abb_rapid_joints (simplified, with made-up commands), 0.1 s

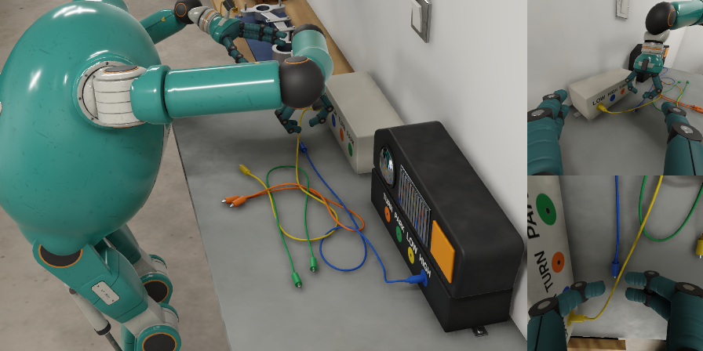R joints 108 44 -85 100 97 -71 -111, 462 -10 68, -2 14 -99, -99 -14 0, 24, tips 0 -21 130, 12 20 131, -12 20 131. L joints 6 45 18 140 -97 48 -113, 412 195 177, 64 -74 -22, -76 -65 -2, 126, tips 0 75 145, 12 -74 147, -12 -74 147. Torso joints 437. Base. Camera 42 -1700 1097, 15 82 -55, 98 -21 -4
T_ROB_R: MoveAbsJ [107.6,44.4,-84.7,99.9,96.6,-71.3,-110.9], v10, fine, tool0;
T_ROB_R: g_MoveTo 23.6;
T_ROB_R: Set_thumb [0.0,-20.9,129.6];
T_ROB_R: Set_index [11.5,19.7,130.9];
T_ROB_R: Set_middle [-11.5,20.0,130.8];
T_ROB_L: MoveAbsJ [5.6,45.2,17.7,140.5,-96.8,48.0,-112.9], v10, fine, tool0;
T_ROB_L: g_MoveTo 126.1;
T_ROB_L: Set_thumb [0.0,75.1,145.4];
T_ROB_L: Set_index [11.5,-74.1,146.5];
T_ROB_L: Set_middle [-11.5,-74.1,146.5];
Set_torso [436.9];
Set_base [0.0,0.0,0.0];

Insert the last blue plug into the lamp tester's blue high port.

T_ROB_R: MoveAbsJ [107.2,45.3,-86.0,100.4,95.4,-72.3,-109.2], v150, fine, tool0;
T_ROB_R: g_MoveTo 23.7;
T_ROB_R: Set_thumb [0.0,-20.3,129.6];
T_ROB_R: Set_index [11.5,19.4,130.9];
T_ROB_R: Set_middle [-11.5,19.6,130.7];
T_ROB_L: MoveAbsJ [5.6,45.2,17.8,140.5,-96.7,48.0,-113.0], v10, fine, tool0;
Set_base [0.1,0.0,0.0];
